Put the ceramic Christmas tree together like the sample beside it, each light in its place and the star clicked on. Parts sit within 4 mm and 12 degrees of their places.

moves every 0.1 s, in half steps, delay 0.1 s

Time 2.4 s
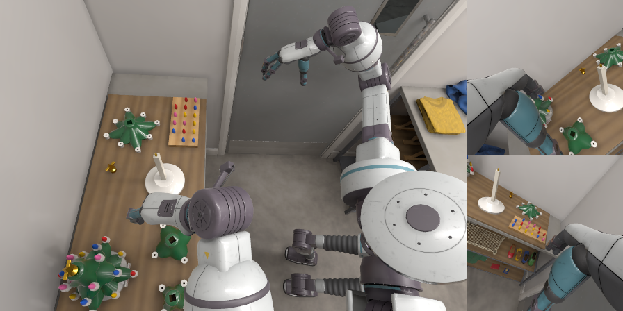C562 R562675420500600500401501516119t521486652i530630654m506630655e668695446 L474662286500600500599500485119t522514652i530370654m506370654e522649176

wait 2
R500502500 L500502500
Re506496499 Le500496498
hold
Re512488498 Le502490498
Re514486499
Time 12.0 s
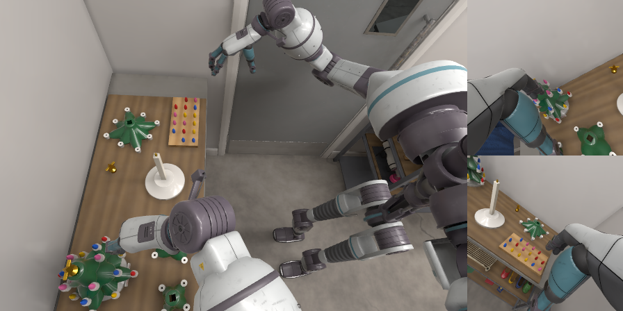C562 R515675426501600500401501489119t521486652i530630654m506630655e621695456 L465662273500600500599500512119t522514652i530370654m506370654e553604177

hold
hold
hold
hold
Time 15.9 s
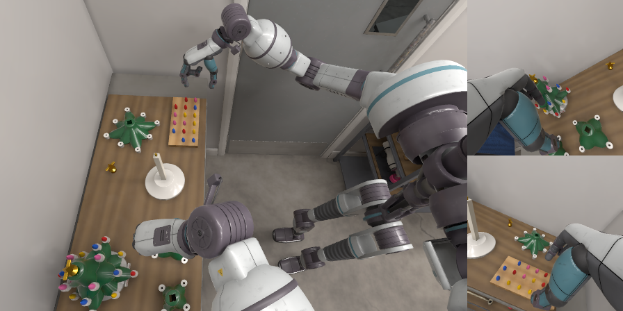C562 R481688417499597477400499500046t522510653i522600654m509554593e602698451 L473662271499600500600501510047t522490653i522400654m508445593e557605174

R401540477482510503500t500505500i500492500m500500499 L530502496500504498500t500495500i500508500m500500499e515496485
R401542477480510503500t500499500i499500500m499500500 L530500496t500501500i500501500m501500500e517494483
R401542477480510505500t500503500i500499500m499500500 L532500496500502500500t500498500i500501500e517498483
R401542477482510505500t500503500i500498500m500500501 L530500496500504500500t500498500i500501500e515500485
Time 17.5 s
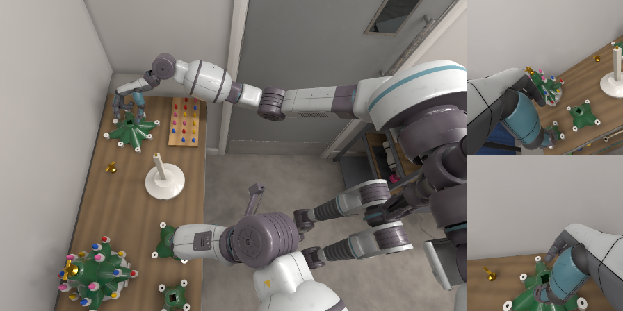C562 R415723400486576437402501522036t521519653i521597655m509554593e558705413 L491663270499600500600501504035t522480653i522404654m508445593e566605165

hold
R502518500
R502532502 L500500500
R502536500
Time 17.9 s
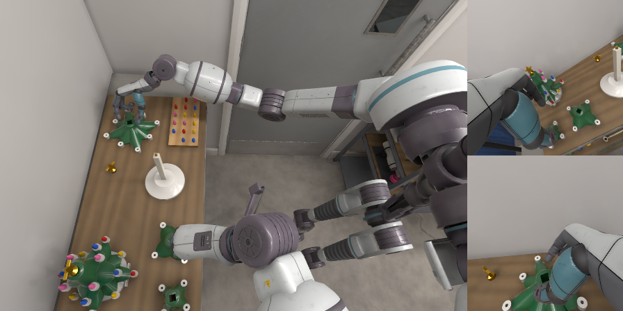C562 R415725400486577437403500522036t521519653i522597655m509554593e559705413 L491663270499600500600501504035t522480653i522404654m508445593e566605165

R500524500
R500514500
hold
hold
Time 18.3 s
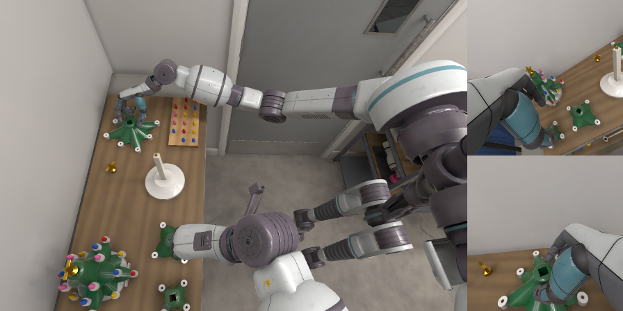C562 R415730400486577437403500523036t521519653i522597655m509554593e560707412 L491663270500600500600501504035t522480653i522404654m508445593e566605165

hold
Rt500504500i500497500
Rt500505500i500495500
Rt500505500i500495500
Rt500504500i500495500
Rt500503500i500495500
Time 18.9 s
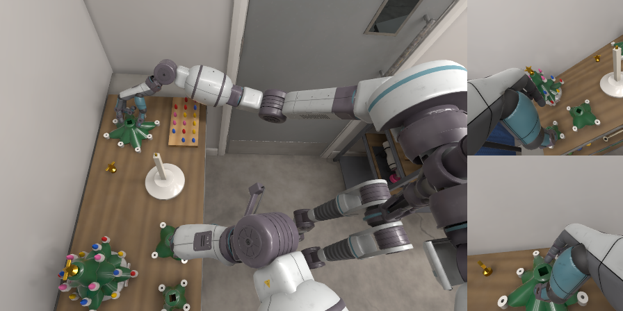C562 R415730400486577437403500523030t521523653i522592655m509554593e560707412 L491663270500600500600500504035t522480653i522404654m508445593e566605165

Rt500503500i501495500
Rt500503500i501495500
Rt500504500i501495500
Ri500496499
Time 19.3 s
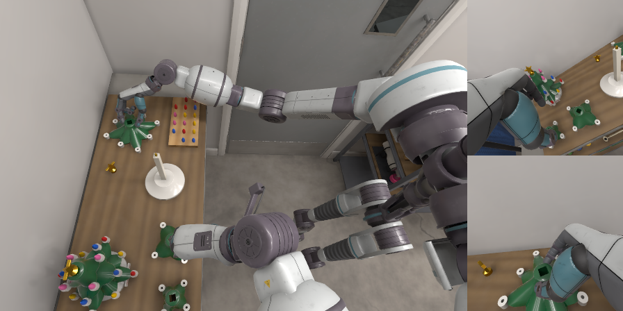C562 R415730400486577437403500523023t521527653i523586655m509554593e560707412 L491663270500600500600500504035t522480653i522404654m508445593e566605165

Rt501513498i501487497m500500497
Rt502522495i503479494m500499496
Rt502525493i504476493
R500486500500502500500t502526493i504474493m500500496
R502458500m500500496
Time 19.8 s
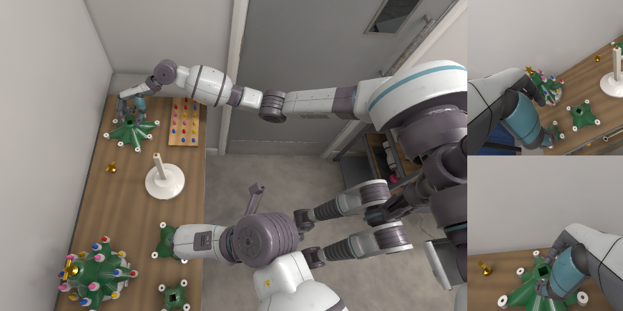C562 R415730400486577437403500523020t521529653i523585654m509554589e560707412 L491663270500600500600500504035t522480653i522404654m508445593e566605165

R502426498500502500500m500500496
R504400496500504500500t504525493i504474492m500500496
R509394493500506500500
R513392487498508500500m500500496
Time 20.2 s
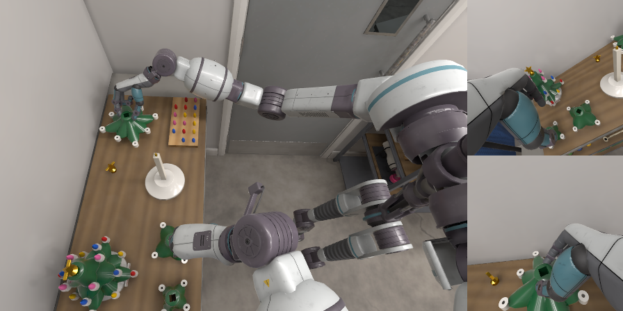C562 R416714399484577438403501525020t520529653i522585655m509554584e559705414 L491663270500600500600500504035t522480653i522404654m508445593e566605165

R515392479498510500500
R520392471500510500500m500501497e492492499
R527396462500510500500
R535402452500510500500
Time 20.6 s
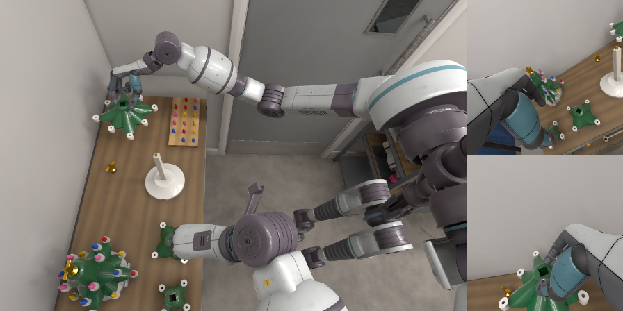C562 R418694395480577439405500532020t520529653i522585655m509554580e558703415 L491663270500600500600500504035t522480653i522404654m508445593e566605165

R542412443500508500500
R549422433498508500500
R553432425498508500500
R556442420500510498500
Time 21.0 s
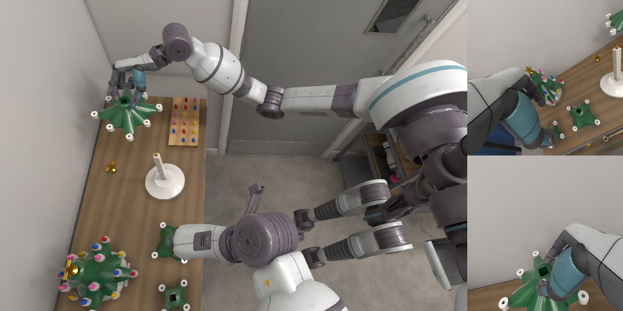C562 R427675384475576441408500539021t520529653i522585655m509555579e557703414 L491663270500600500600500504035t522480653i522404654m508445593e566605165

R558452414500510498500
R560460412500508500500
R564470408500508498500
R564476408498508498500t505525493m500501499
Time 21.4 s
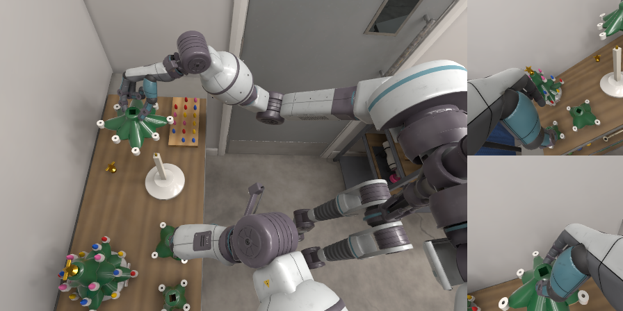C562 R440664364469577444412500547021t520529653i522585655m509555579e557706409 L491663270500600500600500504035t522480653i522404654m508445593e566605165

R562488410498508498500
R558504416500508498500
R544520435500506500500
R525536462
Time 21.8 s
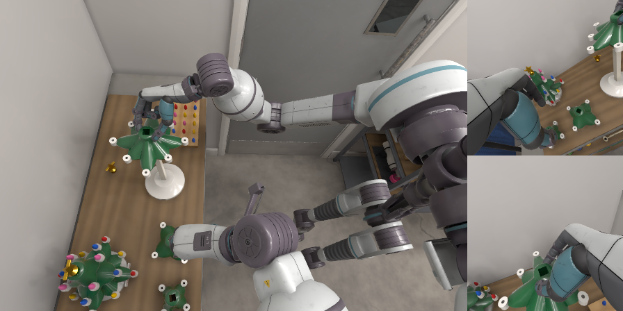C562 R453663346465576446416500554021t521529653i523585655m509556578e557710400 L491663270500600500600500504035t522480653i522404654m508445593e566605165

R511536485500500498500
R504516496
hold
R500498500500500500500
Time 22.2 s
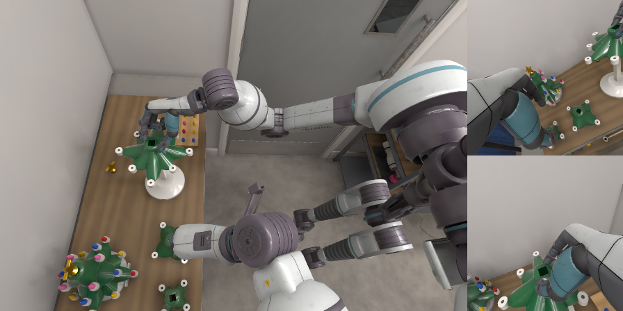C562 R455668343465577446416500554021t521529653i522585655m509556578e561715398 L491663270500600500600501504035t522480653i522404654m508445593e566605165

hold
hold
R502498500
R502502502502500502500
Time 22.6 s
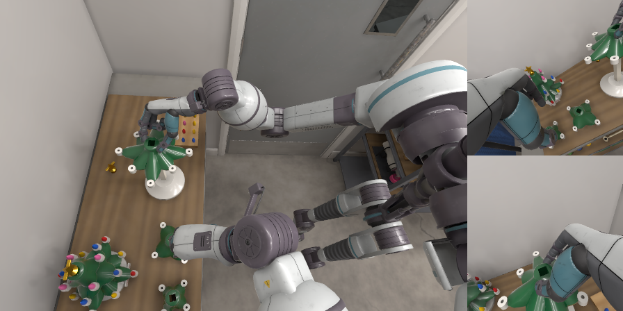C562 R455668343465577446416500554021t521529653i522585655m509556578e561715398 L491663270500600500600500504035t522480653i522404654m508445593e566605165

R504504500
R504506500500500502500
R502508500
R500508500
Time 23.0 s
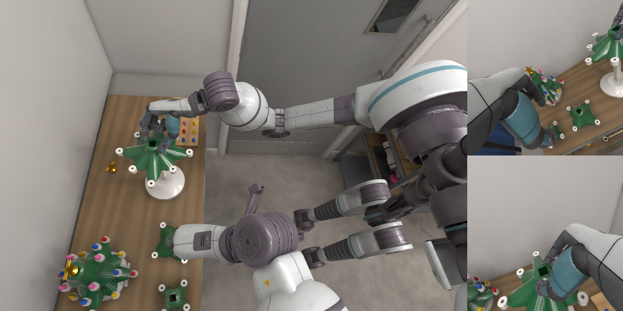C562 R456670343464576446416499555021t521529653i522585655m509556578e562716398 L491663270500600500600500504035t522480653i522404654m508445593e566605165

R500508500
R502508500
R502508500
R502506500
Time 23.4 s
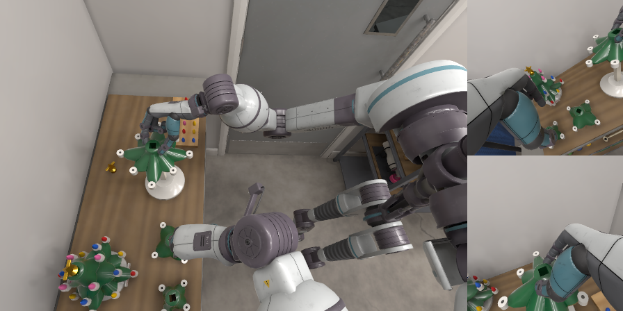C562 R456672343464576446416499554021t521529653i522585655m509556578e564717398 L491663270500600500600500504035t522480653i522404654m508445593e566605165

R500506500
R500506500
R502506502
R502508502
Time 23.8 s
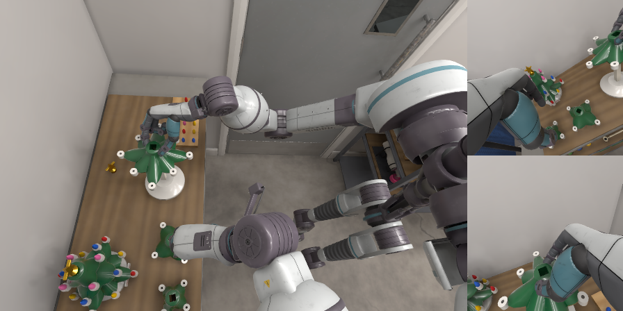C562 R455674343464576446416499554021t521529653i522585655m509556578e565718398 L491663270500600500600500504035t522480653i522404654m508445593e566605165

R502506500
hold
hold
hold
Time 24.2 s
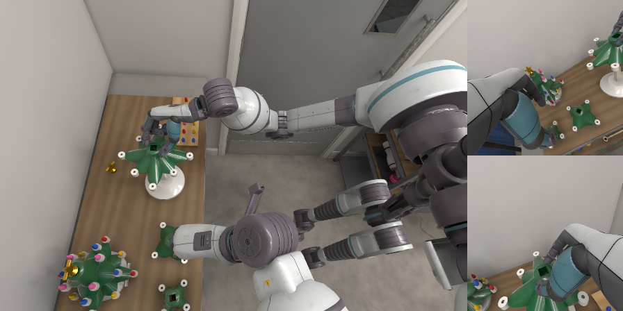C562 R456676343464576446416499554021t521529653i522585655m509556578e566719398 L491663270500600500600500504035t522480653i522404654m508445593e566605165

R502518500
R500542500
R500564500
R502574500e550528507
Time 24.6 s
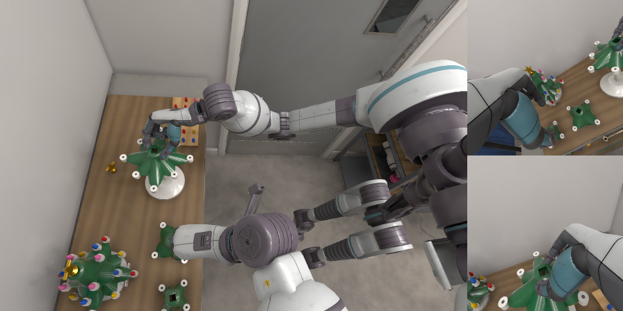C562 R456680343464577446416499554021t521529653i522585655m509556578e569720398 L491663270500600500600500504035t522480653i522404654m508445593e566605165

R502580500e556528508
R502582500e554526504
R500580500e552524501
R502582500e550524499
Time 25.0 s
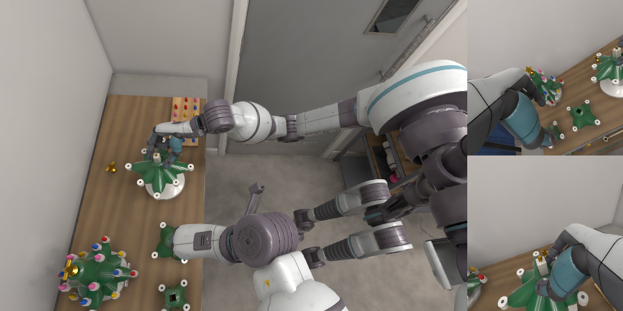C562 R456699343464576446416499554021t521529653i522585655m509556578e580726399 L491663270499600500600501504035t522480653i522404654m508445593e566605165

R500578500e544520497
R500568500e538516497
R502552500e530512498
R502536500e520508499
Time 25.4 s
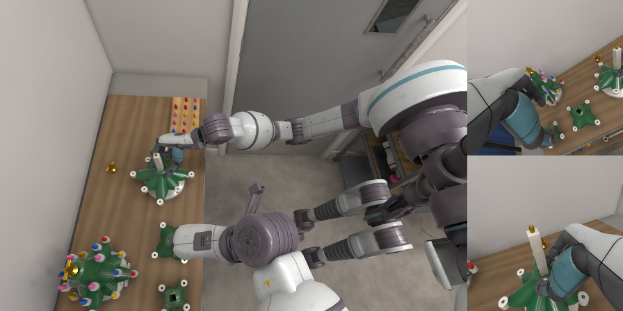C562 R456716343464576446416499554021t521529653i523585655m509556578e590730399 L491663270499600500600501504035t522480653i522404654m508445593e566605165

R500518500e510504499
Re502502500
hold
hold
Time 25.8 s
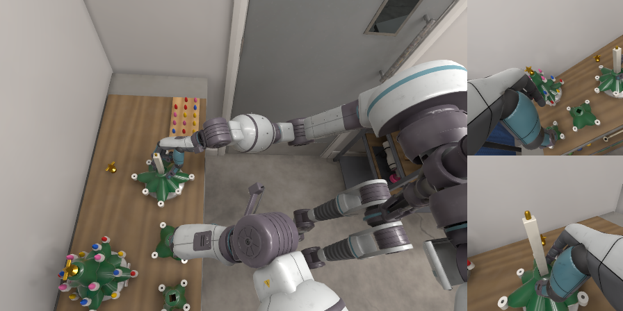C562 R456720343464576446416499555021t521529653i523585655m509556578e592731399 L491663270500600500600500504035t522480653i522404654m508445593e566605165

R500498500t503519496i503481495
Rt501507499i501493499
Rt500499500i500501500
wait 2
Rt500499500i500500499
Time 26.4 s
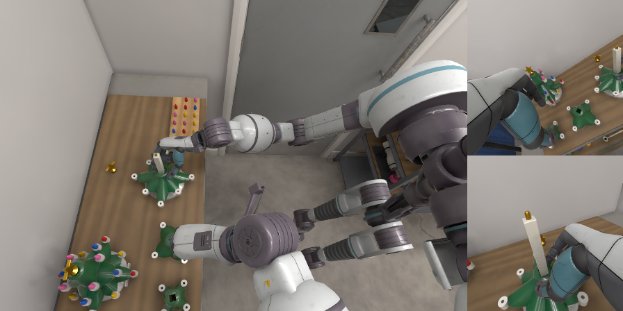C562 R456719343464576446416499555024t521527653i522587655m509556578e592732399 L491663270500600500600500504035t522480653i522404654m508445593e566605165

Rt501497500i500502500
Rt500495500i499505500m500499504
Rt500497500i499505500m500498508
Rt500499500i500503500m500498509
R502498502t500501500m500499509
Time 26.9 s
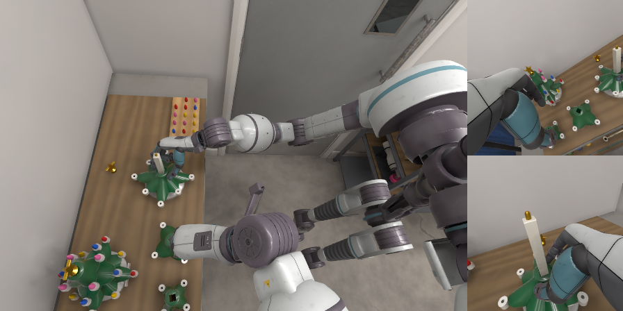C562 R456719343464576446416499555030t521523653i522591655m509555582e592732399 L491663270500600500600500504035t522480653i522404654m508445593e566605165

R507486509i500499500m499501506
R513474517t500501500m499501504
R516464523
R518464525
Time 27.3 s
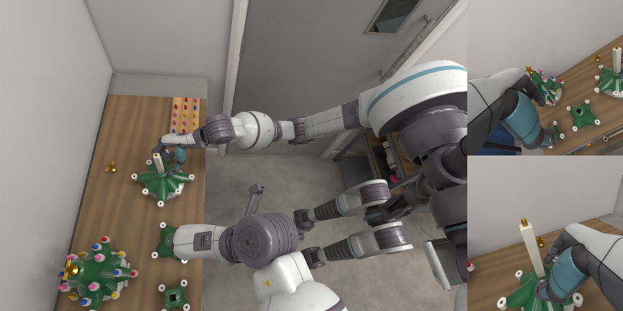C562 R457717345464576446416499555029t521524653i522592655m508554591e593731400 L491663270500600500600500504035t522480653i522404654m508445593e566605165

R511476517m500500501
hold
hold
hold
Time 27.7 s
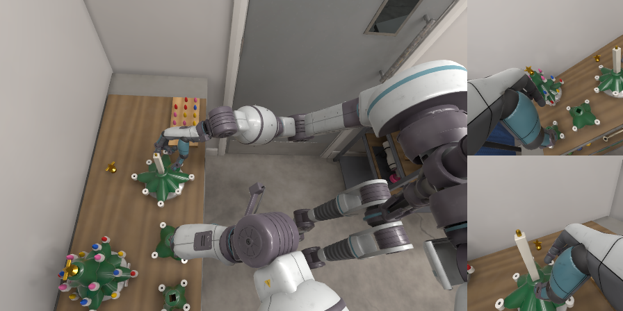C562 R459712348464576446416499555029t521524653i522592655m508554592e593730403 L491663270500600500600500504035t522480653i522404654m508445593e566605165

R505502522508502495500t500501500i500498500
R511504551517502489500t500505500i501494500
R513506573523502484500t500508500i501491500e484466557
R514510585528502478500t500510500i501489500e482460565
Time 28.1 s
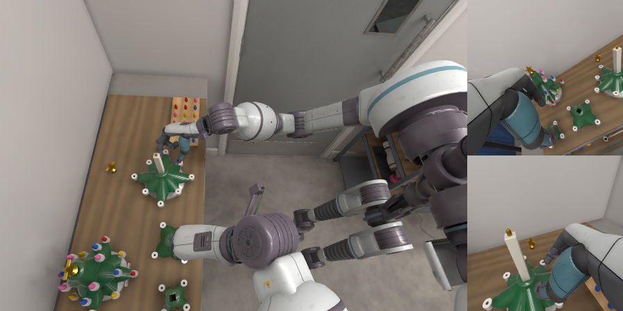C562 R461713355468582453417499555024t522527653i522588655m508554593e592728407 L491663270499600500600501504035t522480653i522404654m508445593e566605165

R516512591532504476500t500510500i500494500e480458563
R518514591532504476500t500503500i501495500e484458559
R516514589532504476500t500502500i500497500e486458557
R514514589532502476500
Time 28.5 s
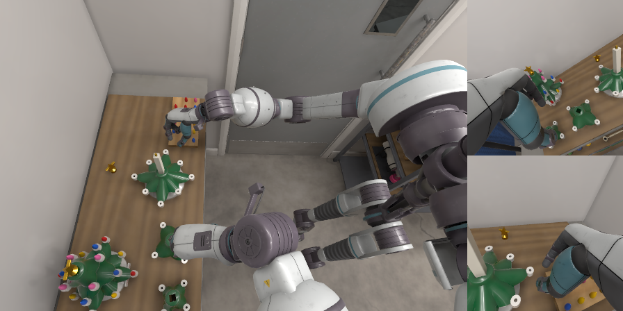C562 R465716376481595473418500557011t522536653i523580655m508554593e589720420 L491663270500600500600500504035t522480653i522404654m508445593e566605165

R514526585532502478500t500509498i501490497m500500498
R515532577529502480500t500501500i500499500m501500500
R510538555523502484500t500503499i500496499 L500500500
R504538530515502487500t501508498i501492498m500500497
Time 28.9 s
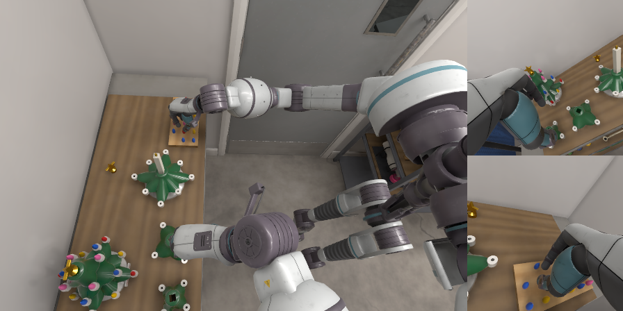C562 R468721392494600493419500558003t522540652i524573654m508554592e587712430 L491663270500600500600500504035t522480653i522404654m508445593e566605165

R501528510509502493500t500499501i500503501m499500501
hold
Ri499508502
hold
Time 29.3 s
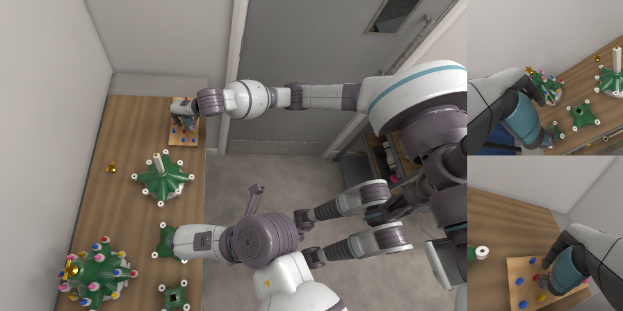C562 R469727396500600500420500559005t522540653i524576655m508554593e587711431 L491663270500600500600500504035t522480653i522404654m508445593e566605165

R500502500
R500518500500498500500
R500532500
R500536502
R500530502
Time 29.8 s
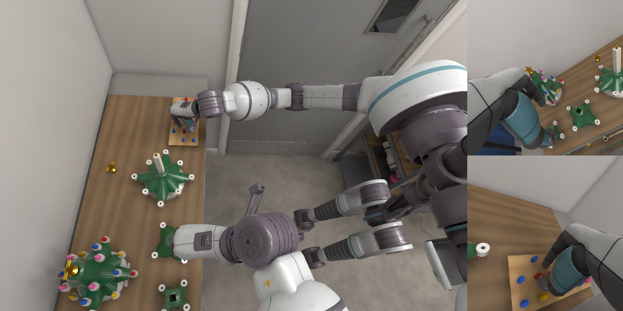C562 R469730396501600500419500559007t521539653i524577655m508554593e588712431 L491663270500600500600500504035t522480653i522404654m508445593e566605165

R500518500
hold
R500500500
hold
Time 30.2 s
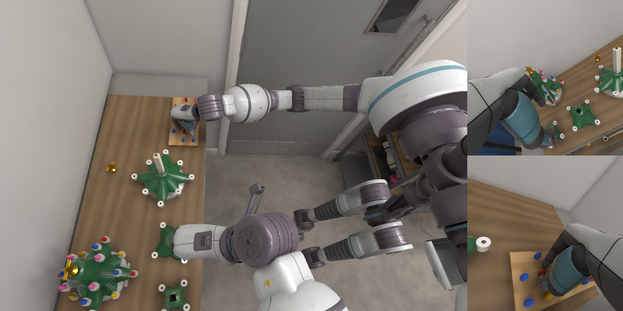C562 R469734397500600500419500559007t521539653i524577655m508554593e590713430 L491663270499600500600501504035t522480653i522404654m508445593e566605165

R500500500t500503500i500498500
Rt500506500i500494500
hold
Rt500505500i501494500
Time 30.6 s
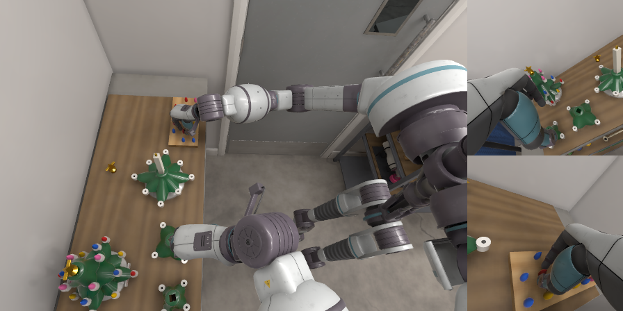C562 R469734397500600500419500559002t521542653i524574655m508554593e590713430 L491663270500600500600500504035t522480653i522404654m508445593e566605165

Rt500502499i500497499
Rt500506498i501493498m501500498
Rt501510496i502489496m501499496
Rt501512496i502489496
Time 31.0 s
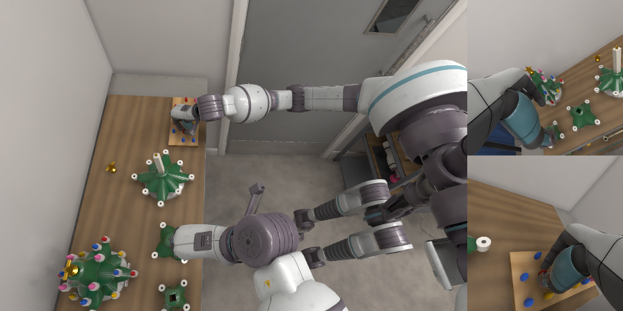C562 R469734397500600500419500559000t521543653i524572655m509554592e590713430 L491663270500600500600500504035t522480653i522404654m508445593e566605165

R500498500i502488496m500500496
R500486500m500500496e495492508
R498472500m500500496
R494462498500498500500m500500496
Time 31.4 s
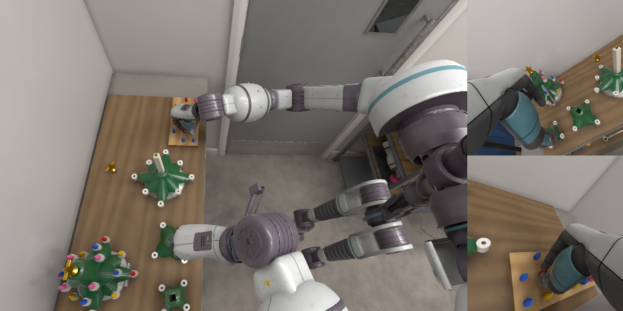C562 R469732397500600500419500559000t521544653i524572655m509554587e590713431 L491663270500600500600500504035t522480653i522404654m508445593e566605165

R487458491500496500500
R460458473500494500500m500500496
R431460455500490500500
R418466442500486500500m500500497
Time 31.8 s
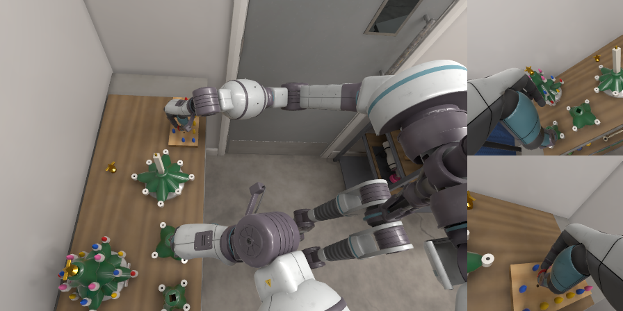C562 R465725394500600500418500557000t521544653i524572655m509554583e583710429 L491663270499600500600501504035t522480653i522404654m508445593e566605165

R418468438500486500500m500501498
R422472433500486500500
R427472427500486502500t502511497m500502498e425478449
R433474421500486502500e433478449
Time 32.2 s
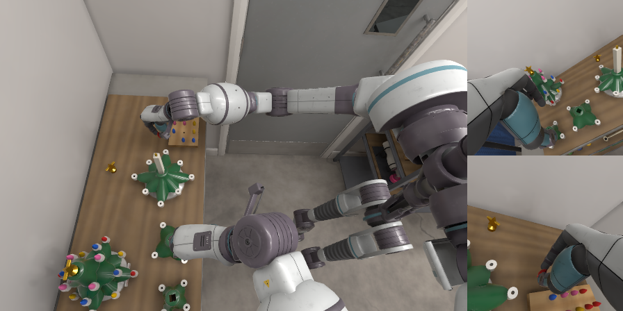C562 R448718381501600500412501548000t521544653i524572655m509555580e565707418 L491663270500600499600500504035t522480653i522404654m508445593e566605165

R442476416500486502500
R454480407500486502500
R469486400500486502500
R485490397500486502500
